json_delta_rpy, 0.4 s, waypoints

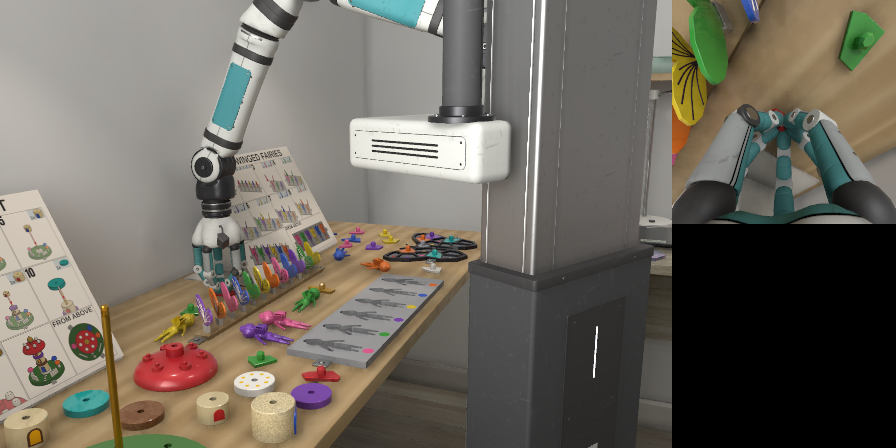R 492 311 20, 0 0 -100, 95 30 0, 8, tips 0 -15 145, 10 -4 145, 6 8 144, -7 9 145, -15 -5 145. Base. Camera -652 801 407, 81 -55 -21, -57 -82 -2

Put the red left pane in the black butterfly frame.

{"arm": {"position": {"x": -0.4, "y": -0.4, "z": 14.8}, "grip": 0.00, "thumb": {"thumb_x": 0.0, "thumb_y": 8.3, "thumb_z": -5.1}, "index": {"index_x": -14.0, "index_y": 5.0, "index_z": -9.0}, "middle": {"middle_x": -7.1, "middle_y": -10.2, "middle_z": -8.1}, "ring": {"ring_x": 9.1, "ring_y": -12.1, "ring_z": -9.1}, "little": {"little_x": 13.2, "little_y": 4.1, "little_z": -8.0}}}
